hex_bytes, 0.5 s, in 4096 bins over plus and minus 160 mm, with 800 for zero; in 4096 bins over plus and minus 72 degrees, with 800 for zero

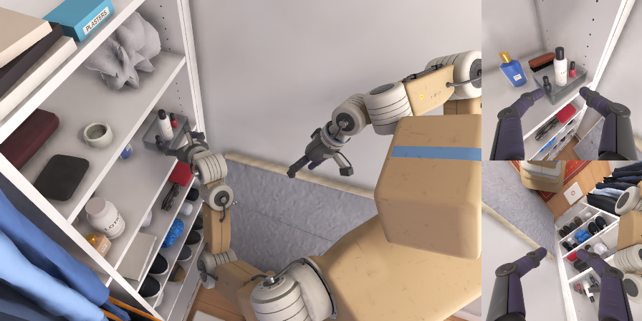R 162 685 472, -26 96 10, -84 -18 -52, 48, tips 0 -32 146, 0 32 146. L -186 763 638, -48 43 76, 84 -1 53, 57, tips 0 37 146, 0 -36 147. Camera 2033, 0 81 59, 100 0 0

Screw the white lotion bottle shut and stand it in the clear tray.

854B725F07317806809E78008008008008008008008008008008008008C9800800800800800800
